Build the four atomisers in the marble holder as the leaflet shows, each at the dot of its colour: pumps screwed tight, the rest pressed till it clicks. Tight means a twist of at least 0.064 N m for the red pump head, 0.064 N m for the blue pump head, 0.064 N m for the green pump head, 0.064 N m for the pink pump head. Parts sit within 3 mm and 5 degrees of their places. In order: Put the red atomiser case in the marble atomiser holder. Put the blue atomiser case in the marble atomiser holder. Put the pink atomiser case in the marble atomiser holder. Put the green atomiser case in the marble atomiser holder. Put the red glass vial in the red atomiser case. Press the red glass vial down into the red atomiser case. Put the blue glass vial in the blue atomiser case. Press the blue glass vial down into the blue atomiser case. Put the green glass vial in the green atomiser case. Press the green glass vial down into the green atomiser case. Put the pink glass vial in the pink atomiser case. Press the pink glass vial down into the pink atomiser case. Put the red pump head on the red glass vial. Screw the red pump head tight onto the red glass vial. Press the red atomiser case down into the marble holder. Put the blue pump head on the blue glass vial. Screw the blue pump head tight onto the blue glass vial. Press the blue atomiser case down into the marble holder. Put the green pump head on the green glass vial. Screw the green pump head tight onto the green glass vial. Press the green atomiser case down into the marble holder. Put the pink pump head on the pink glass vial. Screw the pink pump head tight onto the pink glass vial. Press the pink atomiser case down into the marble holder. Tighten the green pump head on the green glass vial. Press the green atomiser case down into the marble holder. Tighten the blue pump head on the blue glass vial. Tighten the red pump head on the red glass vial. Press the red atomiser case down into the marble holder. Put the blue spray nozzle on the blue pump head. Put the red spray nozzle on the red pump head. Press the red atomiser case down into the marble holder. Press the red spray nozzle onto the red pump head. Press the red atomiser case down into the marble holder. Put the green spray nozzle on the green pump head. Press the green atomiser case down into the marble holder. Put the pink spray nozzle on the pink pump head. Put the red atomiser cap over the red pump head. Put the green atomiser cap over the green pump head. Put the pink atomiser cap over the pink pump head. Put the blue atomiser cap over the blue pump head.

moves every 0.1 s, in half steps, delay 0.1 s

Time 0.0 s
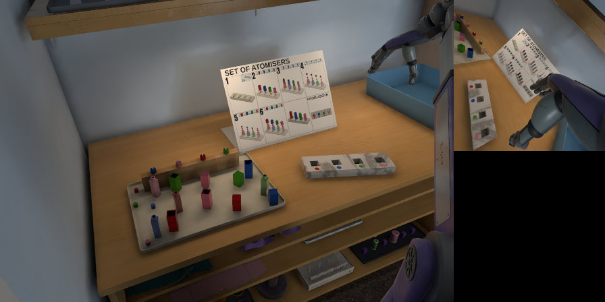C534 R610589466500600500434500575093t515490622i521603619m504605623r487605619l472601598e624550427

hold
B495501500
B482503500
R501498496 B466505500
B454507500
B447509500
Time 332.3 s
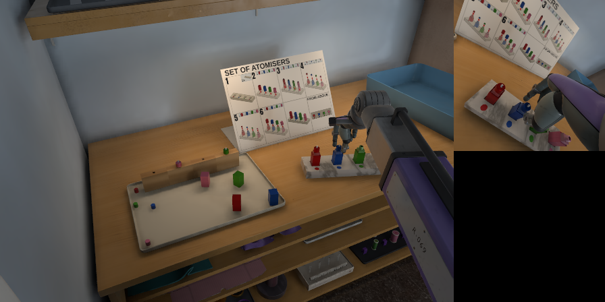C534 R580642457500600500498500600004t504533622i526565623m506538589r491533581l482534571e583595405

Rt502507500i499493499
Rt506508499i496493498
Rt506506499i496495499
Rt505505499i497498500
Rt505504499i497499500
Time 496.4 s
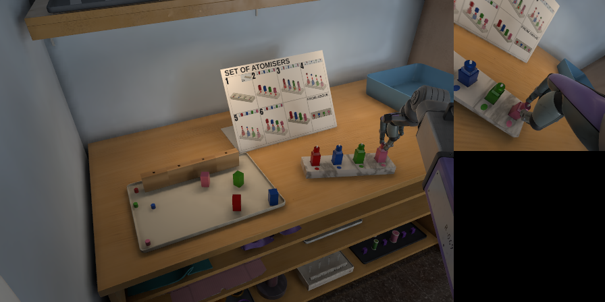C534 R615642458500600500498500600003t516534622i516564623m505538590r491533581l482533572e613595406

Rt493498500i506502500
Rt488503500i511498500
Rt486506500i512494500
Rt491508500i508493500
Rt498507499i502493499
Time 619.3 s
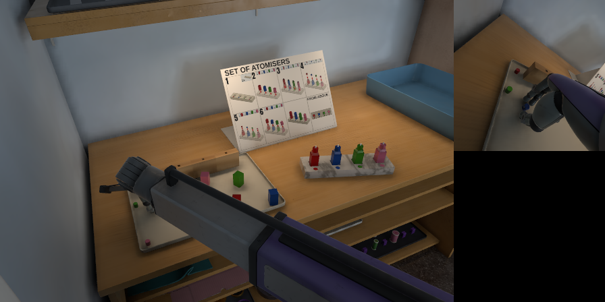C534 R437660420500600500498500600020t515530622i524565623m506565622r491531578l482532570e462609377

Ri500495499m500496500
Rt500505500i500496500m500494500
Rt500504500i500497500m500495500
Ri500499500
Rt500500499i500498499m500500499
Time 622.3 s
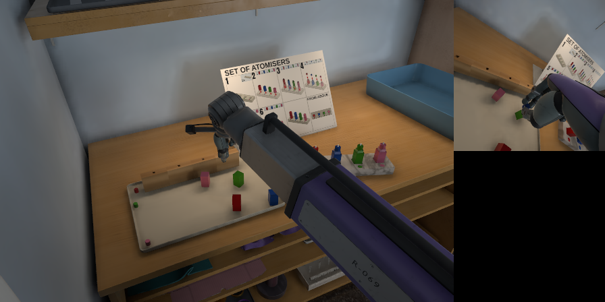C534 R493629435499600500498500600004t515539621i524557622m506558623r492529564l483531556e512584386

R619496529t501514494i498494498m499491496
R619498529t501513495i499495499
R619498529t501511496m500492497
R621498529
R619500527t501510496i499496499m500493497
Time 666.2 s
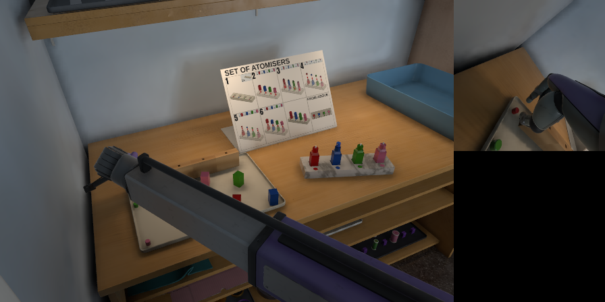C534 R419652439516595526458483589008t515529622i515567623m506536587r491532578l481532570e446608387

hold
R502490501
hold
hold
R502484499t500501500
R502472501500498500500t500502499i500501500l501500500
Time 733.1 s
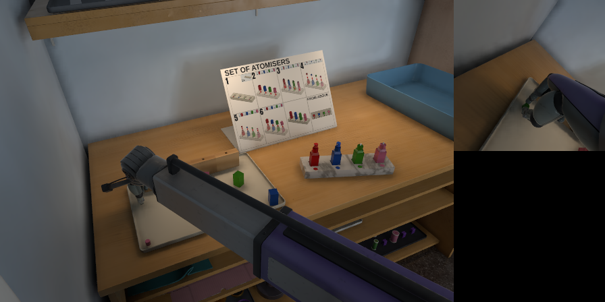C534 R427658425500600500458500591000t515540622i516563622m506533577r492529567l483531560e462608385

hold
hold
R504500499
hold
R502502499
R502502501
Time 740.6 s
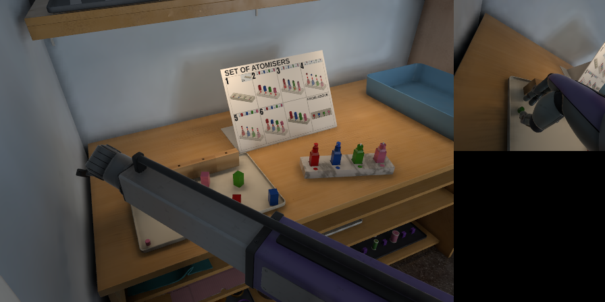C534 R426654425500600500519500598021t515530622i524566623m506565623r492531578l482532570e445605382

R502518499
R502514499
R502510501
hold
hold
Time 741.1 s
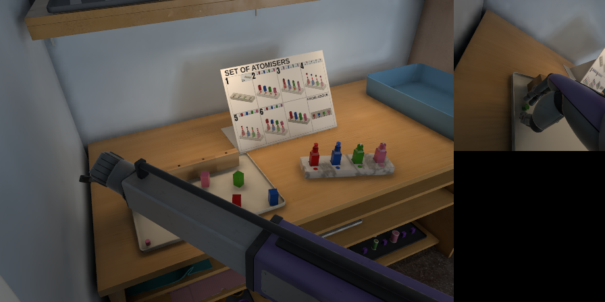C534 R426659425500600500519500598021t515530622i524566623m506565623r492531578l482532570e446609382

hold
Rt500503500i500494499m500497500
Rt500505500i500492499m500495500
Rt500505500m500495500
Rt500505500i500496499m500495500
Rt500504500i500497499m500495500
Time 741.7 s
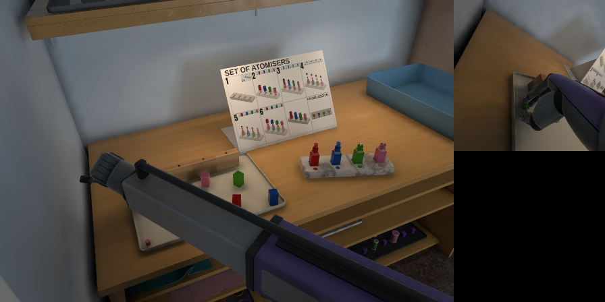C534 R426659425500600500519500598012t515534622i524559622m506561623r492531578l482532570e446609383

Rt500502500i500501500m500498500
Rt500505498i499498500m500498499r500500499l500500499
Rt501512495i499495499m499495497r500499496l501500497
Rt501516493i499492498m499492496l502499496
Rt501512494r500499496l502499496
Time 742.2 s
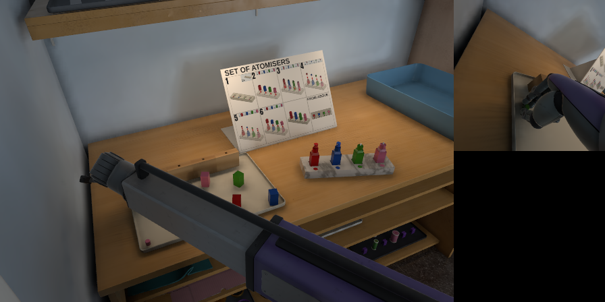C534 R426659426500600500519500598006t516537622i523557622m506559623r492531577l482532569e446609383

Rt500511496m500492497r500499496l502499496
Rt500510497i499496499r500499496l501499496
Rt500509497r500499496l501499496
Rt499509497i499498499m500493497r500499496l501500496
Rt499507498m500495498r500499496
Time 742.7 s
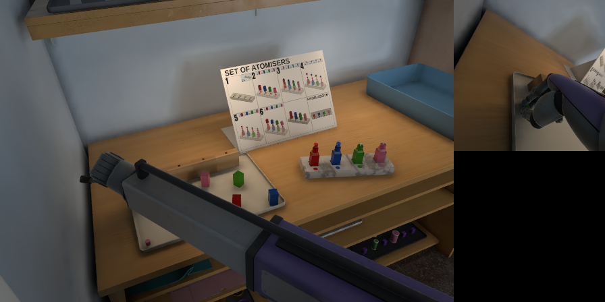C534 R426659425500600500519500598003t516539621i524554621m506558623r492530572l483530563e446609383

Rt499505498i499499500r500499496
R502480499m500496498r500499496l500501498
R502456499t499505498i500499500r499500497l500501499
R506424500m500495498l500501500
R512398501500498500500t500507498m500494498
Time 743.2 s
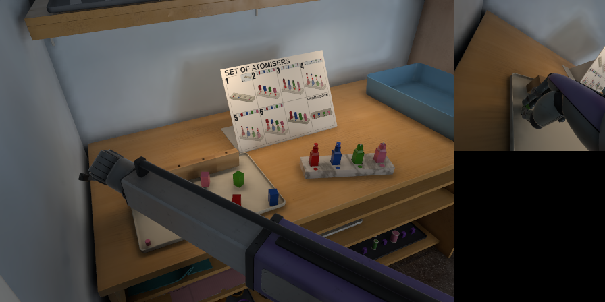C534 R426656425500600500519500598004t516538622i523555621m506558623r492528567l483531558e446606382

R524384505r500501498
R534382506500496500500l501500500
R545386509r500500497
R555390510500496500500t499505498m500495498r500500497
R566396511t499504498r500500498
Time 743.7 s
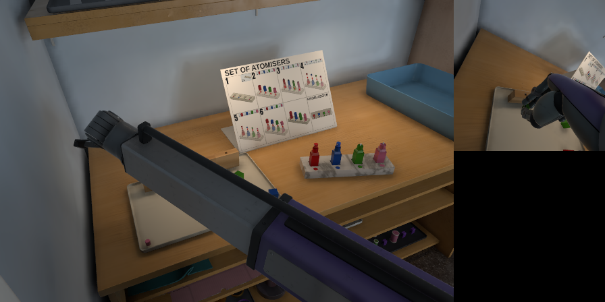C534 R431633426499600500517500599004t516538622i524555621m506558623r492529566l483531558e451584383

R574400511500496500500l500500502
R583406514t499505498r499501499
R589414516500498500500t499507498m500494497
R595422516500498500500t500508497i499498499l501500500
R601428517500496500500m500493496r500500498
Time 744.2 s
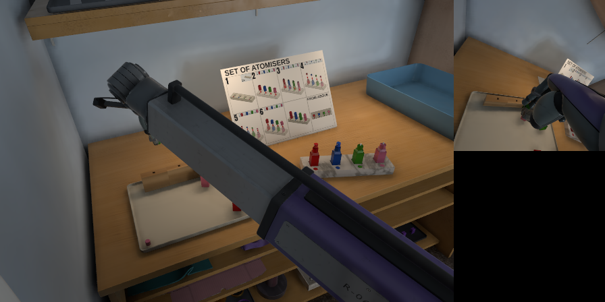C534 R450607430499600500514500599004t515538621i524555621m506558623r492529565l483531558e468564386

R605436518m500493497
R609442519501498498500t500511496i499496499m499491496
R611450518499498498500t501516493i499493498m499489495
R616456517498496499500t501517493r500500498
R616464517500496500500i498493498m500488495l501500500
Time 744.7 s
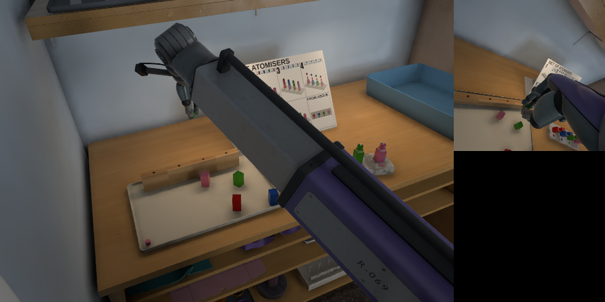C534 R475592435500600500512500599003t516538621i524555621m506558623r492529565l483531557e491552389

R617470520t500513495i498495498m500490496
R621476521501498498500t499511496i498496499m500491496
R621484521501498498500t499509497i499498499m499492496
R622490519t499508498i500499500m499493497
R622496519500498500500t499507498
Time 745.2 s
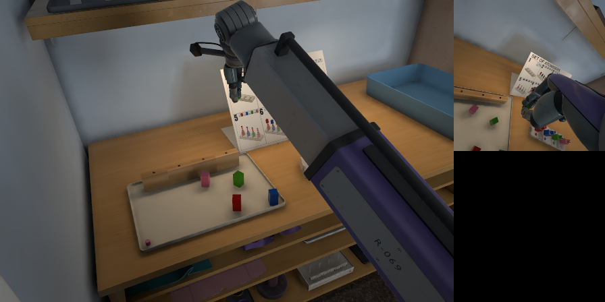C534 R503586440500600500509500600003t515538622i523554621m507558623r492529564l483531557e516547393

R621502521500496500500t499506498m500494498
R621508521t499505498i499500500m500495498r499500499l500500501
R621512521501498498500t499503498i500501500m500496498r499501501l501500503
R620518518501498498500t499502499r499501503l501500505
R620524518t499504499r500501504l501500506
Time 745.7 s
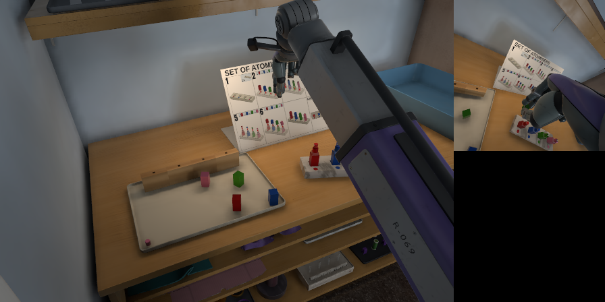C534 R529586445499600499507501600004t515537622i523555621m506558623r492529564l483531557e542548396

R618528518500496500500t500508497i499498499m500494497r500500502l501500504
R617534520t500511496i499497499m500493497r500500497l501500500
R615538519l501500498
R609546518501498498500t501514494i499495498m499491496
R606552516501496498500t501518493i499492498m499489495r500500496l500500498
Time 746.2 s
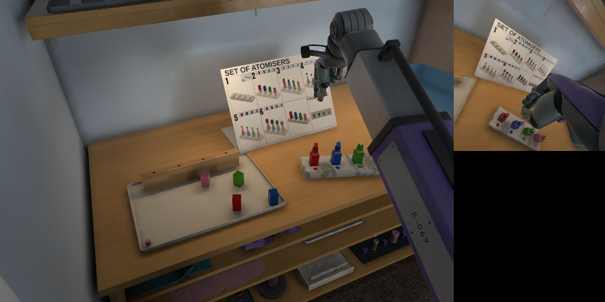C534 R561594451499600499504501600004t515537622i523555621m507558623r492530568l483531560e566555400

R603562518
R599570517501498498500t501517493m499488495r500500497l500500499
R592578514501498498500t501514494i498495498m499490496
R582584512t500509497i499500500m500492497l501501499
R568596510500498500500t499506498i500502501m501494497
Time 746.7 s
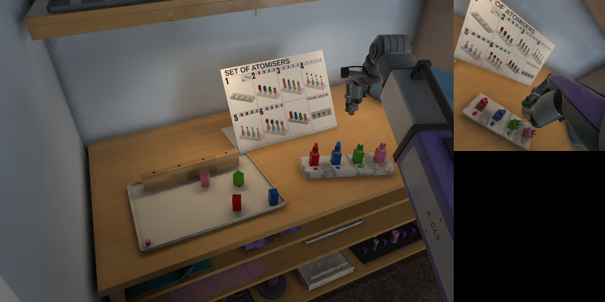C534 R585610455500600499501501600001t516539621i524552620m505558623r492529564l482530557e587568404

R554602508500496500500t499504498m501494497l501500501
R532592505t499502499i500502501m500495498r499500500l501500503
R518574501t499501499m500496498r499500503l501500505
R504542499r499500504l501500505
R502518499t499503499i500501500m500495498r500500504l501500505
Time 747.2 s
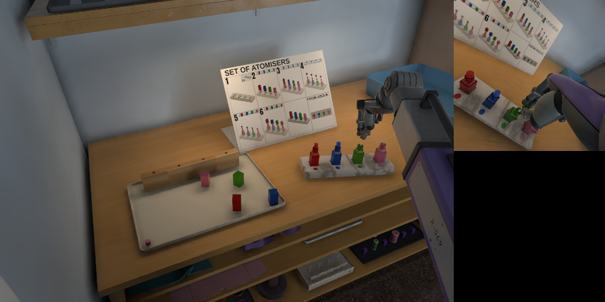C534 R596632457500600499499501600004t515538622i524555621m506559623r492529566l483531558e597587406

Rt500506499i499498500m500495498r500500501
Rt500510497i499496499m500493497r500500498l501501500
Rt501512495i499495498m499492496r500499496l501500498
Rt500511496l501500497
Rt500509497i499497499m499493497r500499496l501500497
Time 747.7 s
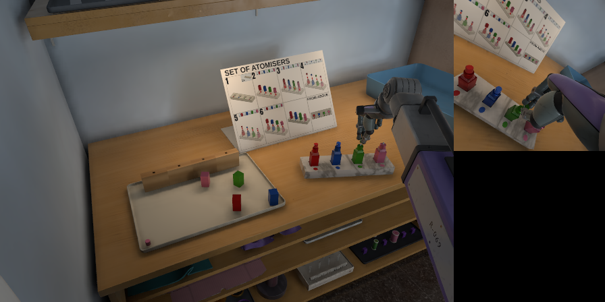C534 R597635457500600499499501600004t515538622i523555621m506558623r492530569l483531561e597589405

R497498497t500510496m500493497r500500496
Rt501512495i499495499m500492497
Rr499500497l500500499
Rm500491496
R500498500t500510496m500492496
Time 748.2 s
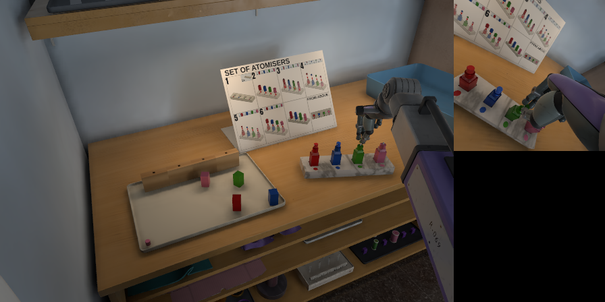C534 R596635457500600499499501600004t516538622i524556621m506558623r492529565l483531557e597589405

Rt499508497i499497499m500494497
Rt499507498i500499500m500495498
R499500502t499506498r500501500l501500501
R499502504l501500502
Rl501500503
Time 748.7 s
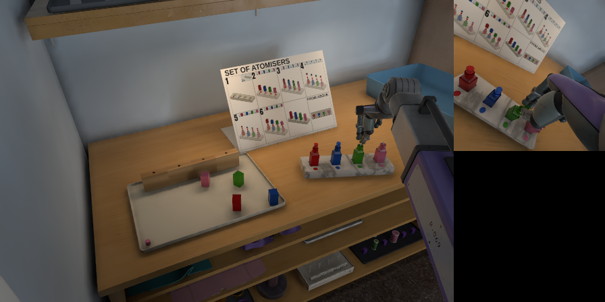C534 R596635457500600499499501600005t515537622i524555621m507558623r492529564l482530557e597589405

Rt500505498i499500500m499495498r500500501
Rm499496498r500500502l501501503
Rl501501504
Rt500507498i500498500m500495498r499500501
R500502500t500510497i500497499m500493497r499500498l501500500
